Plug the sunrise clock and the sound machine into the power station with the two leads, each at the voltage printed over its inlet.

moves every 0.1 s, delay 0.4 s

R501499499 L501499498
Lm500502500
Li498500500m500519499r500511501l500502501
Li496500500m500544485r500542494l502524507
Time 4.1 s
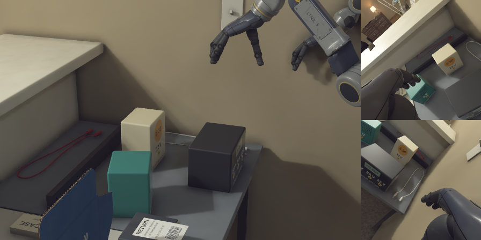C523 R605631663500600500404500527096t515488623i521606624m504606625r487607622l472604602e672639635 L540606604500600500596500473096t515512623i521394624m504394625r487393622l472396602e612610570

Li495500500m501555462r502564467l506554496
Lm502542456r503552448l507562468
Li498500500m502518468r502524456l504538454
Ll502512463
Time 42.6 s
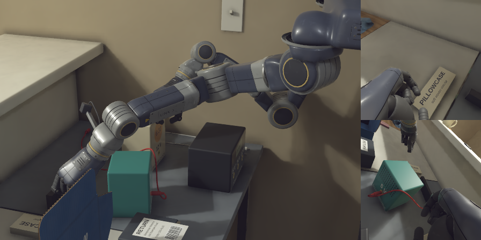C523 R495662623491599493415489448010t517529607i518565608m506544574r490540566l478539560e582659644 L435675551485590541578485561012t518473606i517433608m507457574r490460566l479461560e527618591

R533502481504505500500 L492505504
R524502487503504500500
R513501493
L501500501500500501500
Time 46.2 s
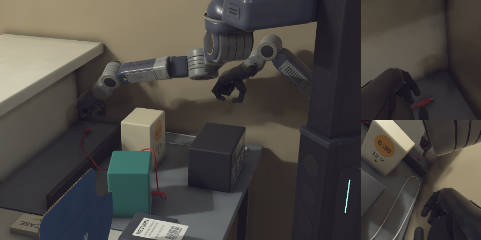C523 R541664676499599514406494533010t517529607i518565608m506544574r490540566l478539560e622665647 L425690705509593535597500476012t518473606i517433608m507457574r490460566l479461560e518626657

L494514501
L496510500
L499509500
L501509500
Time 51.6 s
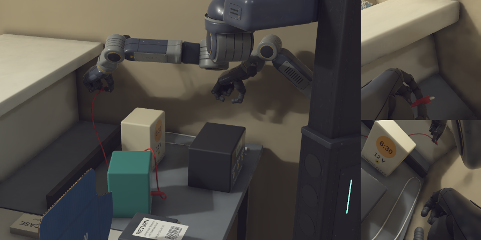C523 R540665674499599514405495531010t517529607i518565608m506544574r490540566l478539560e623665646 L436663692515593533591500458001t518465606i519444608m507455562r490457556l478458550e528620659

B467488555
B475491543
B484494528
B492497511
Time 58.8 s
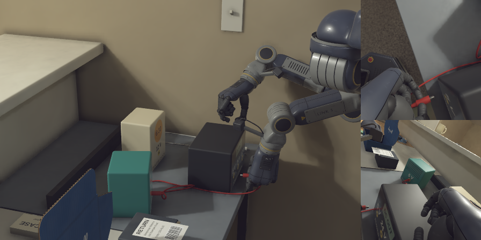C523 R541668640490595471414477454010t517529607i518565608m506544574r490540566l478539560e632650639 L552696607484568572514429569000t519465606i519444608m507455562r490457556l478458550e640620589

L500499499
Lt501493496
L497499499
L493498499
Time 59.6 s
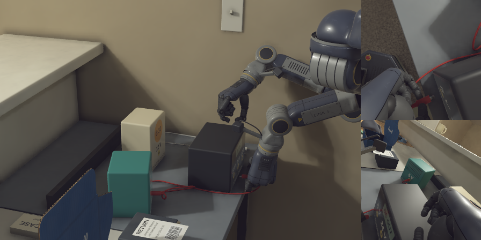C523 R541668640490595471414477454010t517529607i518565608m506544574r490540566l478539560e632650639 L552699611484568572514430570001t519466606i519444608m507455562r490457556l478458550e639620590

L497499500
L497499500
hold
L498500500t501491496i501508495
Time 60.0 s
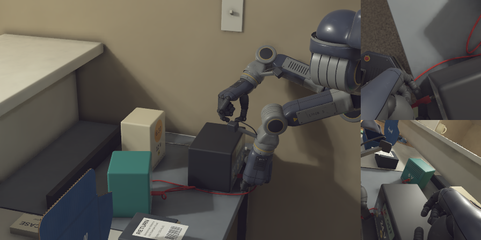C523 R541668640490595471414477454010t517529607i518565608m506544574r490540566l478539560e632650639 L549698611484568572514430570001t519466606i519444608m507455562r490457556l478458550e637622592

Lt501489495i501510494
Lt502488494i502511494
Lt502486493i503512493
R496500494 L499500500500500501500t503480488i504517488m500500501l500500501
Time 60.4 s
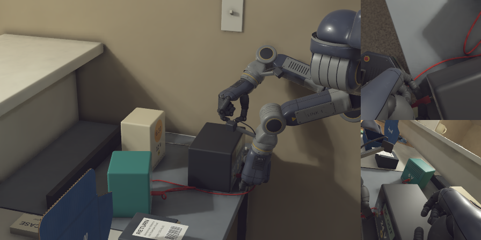C523 R541668640490595471414477454010t517529607i518565608m506544574r490540566l478539560e632650639 L548698611484568572514430570001t519466606i519444608m507455562r490457556l478458550e636622592

R489501486 L499500500501500503500t503478486i505519486
R481503477 L500500499502500504500t503478486i505520486
R475504469 L499500499501500504500
R472504465 L499500499501500503500t503480488i505519487m500500499l501500500
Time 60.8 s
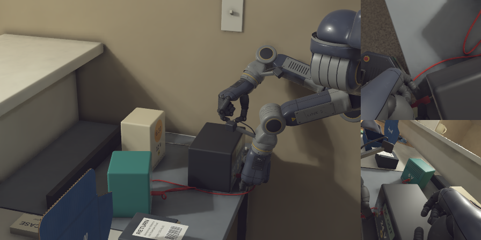C523 R541668640490595471414477454010t517529607i518565608m506544574r490540566l478539560e632650639 L548698612484568572514430570001t518465606i519444607m507455562r490457556l478458550e636622592

R471504465 L499500498501500504500t503479487i505520486
R475505471 L499500499501500503500t503478486i505521485
R484508480
R492510489
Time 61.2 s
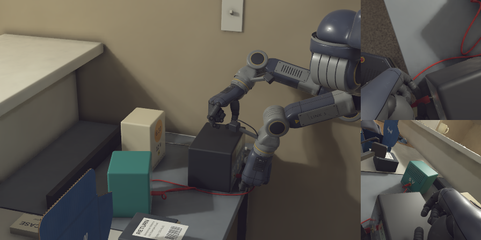C523 R532670629491595471414478454010t517529607i518565608m506544574r490540566l478539560e628648636 L547699612481566573518429569000t518464606i519444608m507455563r490457556l478458551e638623590

R498510496
R500509499 L497499500
R501509500 L495499500
R501511499500499500500 L493500501
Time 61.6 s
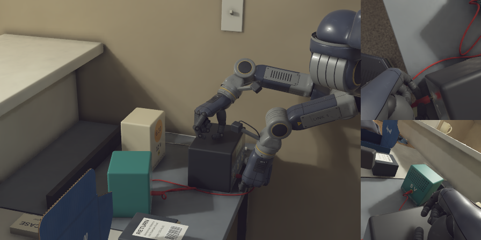C523 R522673618491595471414478454010t517529607i518565608m506544574r490540566l478539560e622645632 L547699612479564574520429568000t518464606i519444608m507455562r490457556l478458551e639623588

R501512499t500499500 L492500502
R501513499 L490499502
Rt499498500 L489499502
L490499502
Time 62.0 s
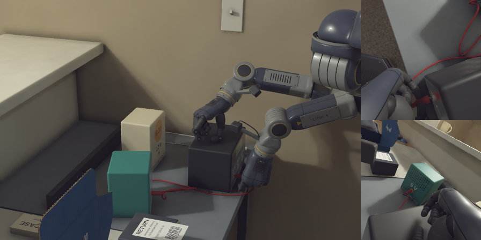C523 R522674618490595471414477454009t518530606i518565608m506544574r490540566l478539560e621645632 L547699612479564574520429568000t518464606i519444608m507455562r490457556l478458551e638623589

hold
Rt498497502 L494499501
hold
hold
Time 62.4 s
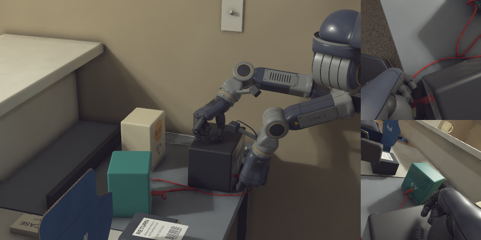C523 R522675618490596472414478453009t518530605i518565608m506544574r490540566l478539560e621644632 L545699612479564574520429568000t516464606i519444608m507455562r490457556l478458551e637624590

R502499500500500500500t498496502 L497499500t503489494i502512493
R503486503 L499499500t501500500i500501500
R507478510498502500500 L499499500t499501500i499499500
R512478516498504499500t500501499 L500498498t499503501i497498500
R517483519498505498500t501502499 L503491492499502501500t500504500i499497499
R519485519497506498500 L505483485498505501500t500508500i498491499m500501503r500501502l500501501
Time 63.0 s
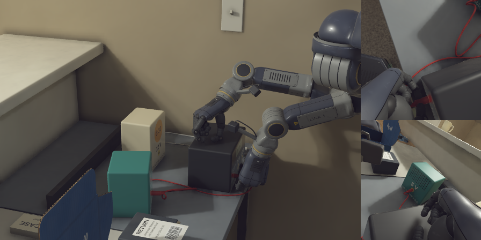C523 R522674618492596473414479453010t517529606i518565608m506544574r490540566l478539560e621644632 L545699612479564573520429568000t517464606i520444608m507455562r490457556l478458551e637624590

R520489517496507497500 L506480486495509503500t500514500i498483499m500501506r500500504l500500503
R521493513496508496500t500501500 L506480490493513505500t499517507i497478506r500501504l500501504e510503486
R521496510497509496500 L504481494492515505500t499518515i498477517m500500506r500503504e508506485
R520498507497509496500 L503482495492516505500t500523516i499482516m499500506r500503504l501502505e506506487
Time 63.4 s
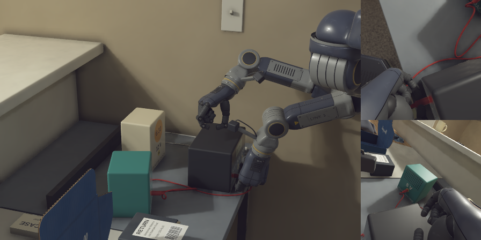C523 R526666625492595471411480458012t517528607i518565608m506544574r490540566l478539560e623645635 L545697611479565573521430568004t516467606i519441608m507455562r490457556l478458551e638623589

R519501504496508496500 L503483496492516506500t502516511i500490509r500501504l501502503
R519502502496508496500 L503483497492515506500t501509504i500494502m500501503r500499503l501501503
R519502502496509495500 L504483497493515505500t499503501r500500502l500500502
R519502502496509495500 L503484497493516505500t499501500m500500501r500500502
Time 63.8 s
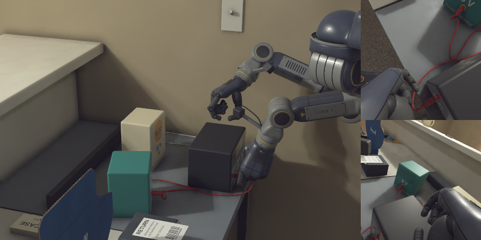C523 R535662631492594467406482471011t517529606i518565608m506544574r490540566l478539560e630650635 L548689606488571570538438569034t515485614i515417616m507456569r490458560l478459555e643624583

R519503502496508496500 L503484497492516506500t499501500l500500501
R518503502496508496500 L503483498492515506500e504499495
R518503502497509496500 L503483498492515506500e505492500
R519502502497509496500 L504484497492515505500e504496497
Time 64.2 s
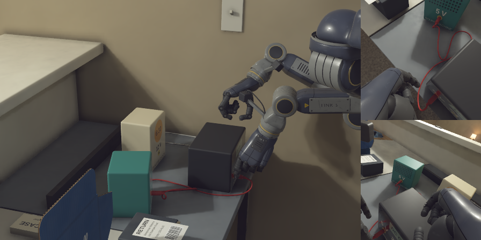C523 R544663633493592462402487485010t517529606i518565608m506544574r490540566l478539560e636654633 L549681605497578563558450564056t516501625i515404625m506457574r490460565l479461559e645626578

R519502501496509496500 L504484497493515505500e503503492
R518503501496509496500 L503484498493515506500
R519503501496508496500 L502484500492516506500
R519503502496508495500 L501486501492515506500
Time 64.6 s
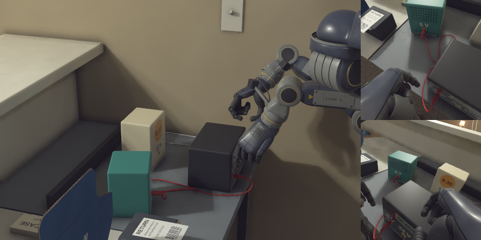C523 R552664634493590458400492499010t517529606i518565608m506544574r490540566l478539560e642658630 L551674603504585552577464553057t515502624i515404625m506456574r490460566l479461560e647626575

R518502502496509495500 L499487504492515505500
R518502501497509496500 L497488507492515505500
R519503502497508496500 L494491512492515506500
R519503502496508496500 L490494517493516506500
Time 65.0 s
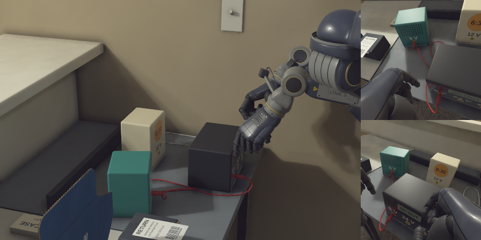C523 R560665634492588453401498513010t517529606i518565608m506544574r490540566l478539560e649661626 L552668602507591540590477537057t515502625i515404625m506456574r490460566l479461560e648628571

R518502501496508496500 L484498525493516505500
R516502501497507496500 L479502532493515505500e473515521
R512502501498506497500 L477503535492515506500e472514520
R509501500498504498500 L477503535493515506500
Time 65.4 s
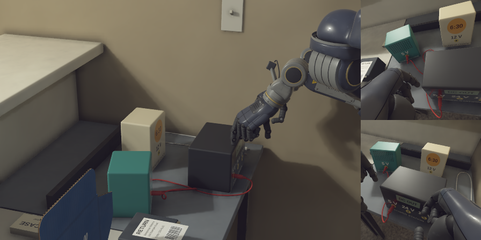C523 R567666635491586450403505525010t517529606i518565608m506544574r490540566l478539560e654663623 L551663604507596528597487520057t515502625i515404625m506456574r490460566l479461560e645631572

R505501499499502499500 L479503533494514505500
L481502530494513505500
L485502523495510504500
L489501517497507503500
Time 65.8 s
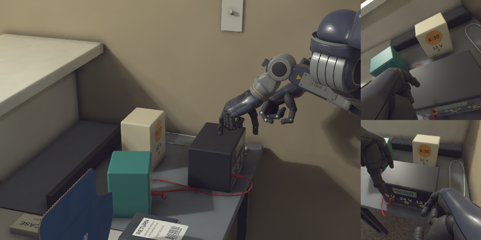C523 R575667636490584446408512537010t517529606i518565608m506544574r490540566l478539560e659664619 L542663618504599512600497494057t515502625i515404625m506456574r490460566l479461560e634637580

L494500509499504502500
R501499499
hold
hold
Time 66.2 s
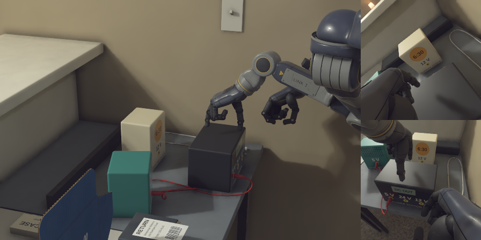C523 R576668636489583445409514539010t517529606i518565608m506544574r490540566l478539560e660665619 L533664631498600501597502475057t515502625i515404625m506456574r490460566l479461560e625638588

hold
Lt500504499i501495498m500499504r500500501
Lt499515496i502483493m499490522r499498515l501501504
Lt500526489i504477489m498455540r497476541l499494529
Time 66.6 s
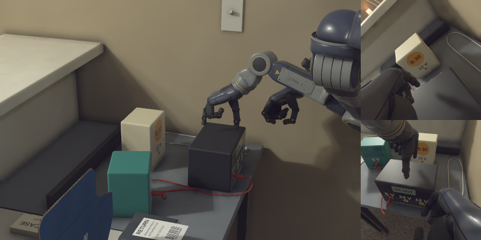C523 R576668636489583446409514538010t517529606i518565608m506544574r490540566l478539560e660665619 L532665634497600500596503471057t515502625i515404625m506456574r490460566l479461560e623638589

Lt500528484i505473484m498423530r494436545l494460545
Lt500520486i504481488m499424510r497415522l488423526
Lr500433499l492424498
Lt500503496r503473492l494452479
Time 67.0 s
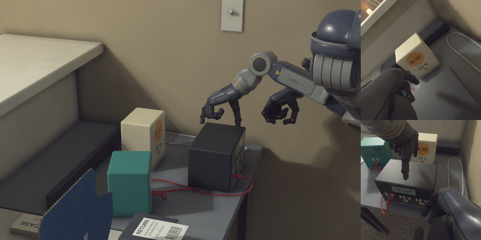C523 R576668636489583445409514538010t517529606i518565608m506544574r490540566l478539560e660665619 L532665634497600501596503471066t515507624i516398623m506455581r490460569l479461561e623638589

Lr502489494l501485488
L501502499l501494494
L502512499r500495497l502497496
L502522498501500500500e502509489
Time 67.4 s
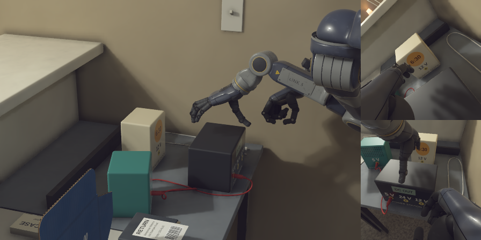C523 R576668636489583446409514538010t517529606i518565608m506544574r490540566l478539560e660665619 L532665634497600501596503471096t515536608i521371608m504373610r486380610l469393599e623638589

L501527498e501510488
L501526499e500510489
L501516499e499506493
Le500502498
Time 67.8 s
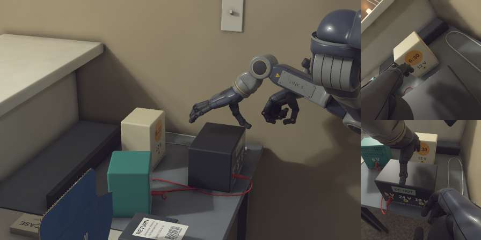C523 R576668636489583446409514538010t517529606i518565608m506544574r490540566l478539560e660664619 L532668634497600501596503471096t515536606i521370607m504370608r488369604l470376585e623639588

hold
hold
L500499499t500497504i500506505m500505504r500504504l501505505
Lt500496505m500506505r500505505l502505506
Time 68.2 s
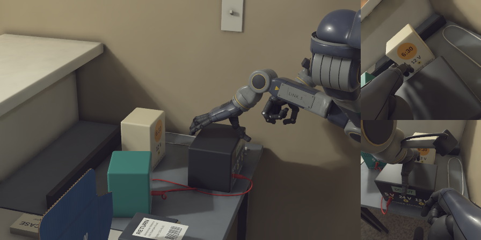C523 R576668636489583446409514538010t517529606i518565608m506544574r490540566l478539560e660664619 L532677633497600501596503471096t515536606i521370607m504370608r488369604l470377585e624643584

Lt500496504i500506505r500505504l501506506
Lt500496503i500506504m500505504r500506505l501505505
Li500506504m500505504r500506504
Lt500496502i500501500m500505504r500505504l500504503
Lt500497502m500501500l500505504
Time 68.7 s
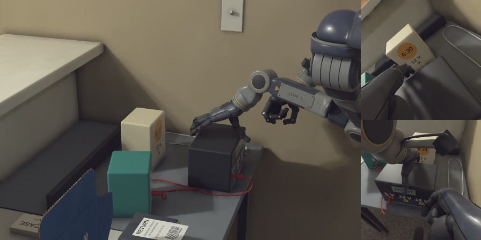C523 R576668636489583446409514538010t517529606i518565608m506544574r490540566l478539560e660665619 L532677633497600501596503471096t515534609i521374611m504373612r488372607l471382591e624643584

Lt500497502r499500500l500505503
Lt500491505i500508504m500505501r500503501l500499499
Lt501477510i500517508m500511504r500506502
Lt502465511i500524509m500516505r500507503
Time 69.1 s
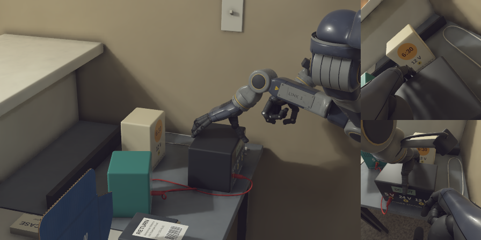C523 R576668636489583446409514538010t517529606i518565608m506544574r490540566l478539560e660665619 L532677633497600501596504471096t515530612i521378614m504378616r488378612l472387596e624643584

hold
L502501499500500500500t501465510i499525509m500516505l500501502
Lt501466509m500517505r500506503
hold
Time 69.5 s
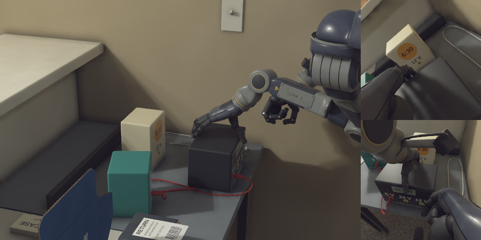C523 R576668636489583446409514538010t517529606i518565608m506544574r490540566l478539560e660665619 L532677633497600501596504471096t515525615i521379614m504379616r488379612l472389597e624643584

L501501498r501507503
L500501494
L498501488t500469508r501508503
L496501481
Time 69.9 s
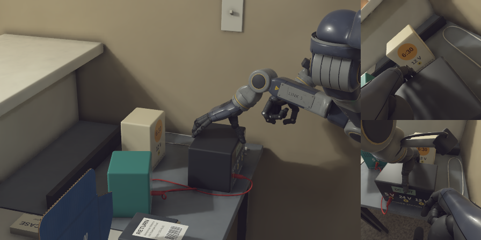C523 R576668636489583446409514538010t517529606i518565608m506544574r490540566l478539560e660665619 L532677633496600502596504471096t515522617i521379615m504380617r487379613l472388597e624643584

L494501474t495470508i498527509m499518504
L492501468t497464509i498524509m498515504r498505502
L490502464
L488503461t494464509m497515504
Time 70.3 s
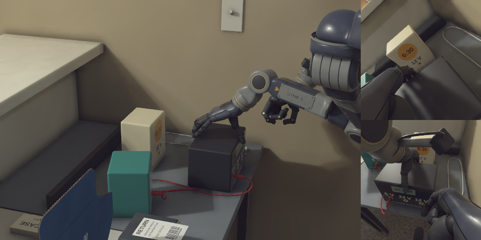C523 R576668637489583445409514538010t517529606i518565608m506544574r490540566l478539560e660665619 L532677633496600502595504470096t519521617i522379615m505380617r489379613l472391599e624644583

L487504461
L488502465e497505495
L488503466
L487505463
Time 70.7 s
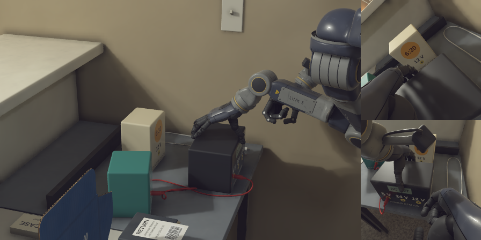C523 R577668637489583445409514539010t517529606i518565608m506544574r490540566l478539560e660665619 L531676628496600503595505468096t530519618i526377614m508379617r490379612l472390599e623646580

L486506460t486466509i495526509
L486508458
L485510456
L486510459
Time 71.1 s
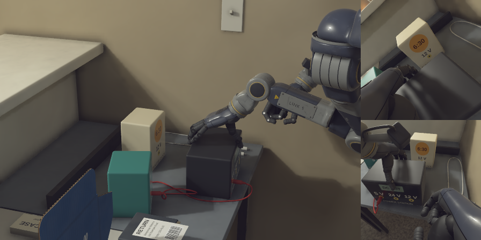C523 R577668637489583445409514538010t517529606i518565608m506544574r490540566l478539560e660665619 L528676619496600503595504468096t536519617i526377614m508379617r489380613l472390599e623648577

L486508461
L485509460
L486510460
L486511460
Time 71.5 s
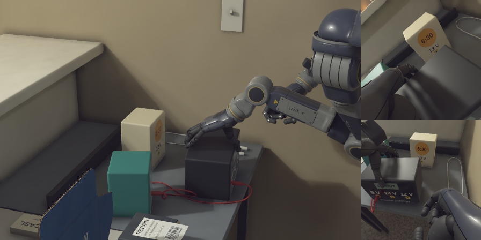C523 R577668637489583445409513538010t517529606i518565608m506544574r490540566l478539560e660665619 L526675610496600504595505468096t539518617i527376613m508379617r489380613l472390599e621651574

L485513460496497499500
L485515463
L485517467
L487518473
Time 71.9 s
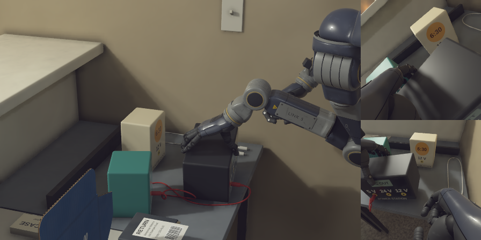C523 R577668637489583445409513538010t517529606i518565608m506544574r490540566l478539560e659665619 L524674602496600504595505469096t540519616i527376613m507379617r488381613l472390599e618653571

L488519481
L492519494
L495518505
L495518506
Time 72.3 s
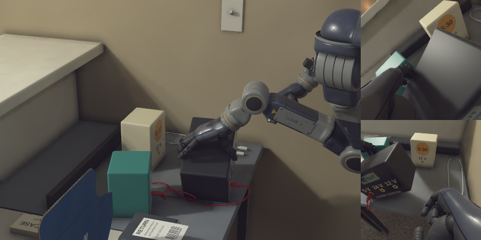C523 R577668636489583445409513538010t517529606i518565608m506544574r490540566l478539560e659664619 L521673592496600504595505470096t539520615i524377613m507380618r488384614l472390599e615656569

L494519499
hold
hold
L493515493
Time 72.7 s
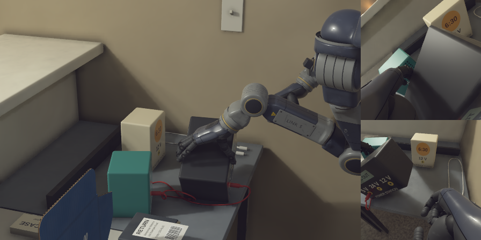C523 R577667636489583446409513538010t517529606i518565608m506544574r490540566l478539560e659665619 L521673589496600504595505470096t534521616i521378613m506381618r488384615l472390599e614656569

L494512496
L495511499
L496510502
L497510503
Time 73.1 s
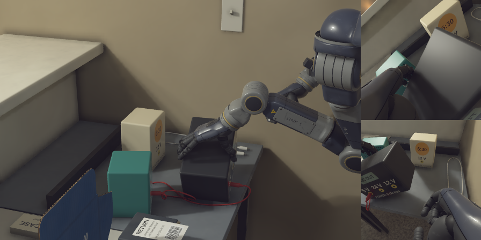C523 R577668637489583445409513539010t517529606i518565608m506544574r490540566l478539560e659665619 L521673591496600504595504470096t536521616i522378613m506381618r488384615l472390599e615656570

L498510504
L498510503
L498510503
L498510501
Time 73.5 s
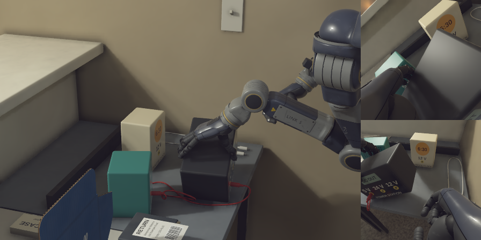C523 R577668636489583445409513538010t517529606i518565608m506544574r490540566l478539560e659665619 L521673593496600503596504471096t535521616i522378614m506382618r488384615l472390599e616655571

L498510500
L498509498
L498509497
L497508496
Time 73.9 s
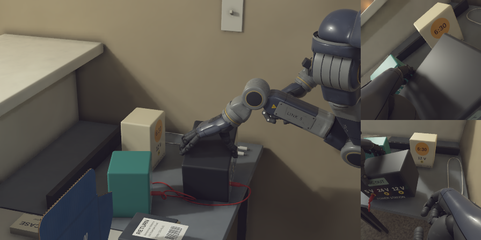C523 R577668637489583445409513538010t517529606i518565608m506544574r490540566l478539560e659665619 L523674600496600502596504471096t535521616i524378614m505381618r487382614l472390599e618653572

L497507495
L496506493
L496503495
L496504497
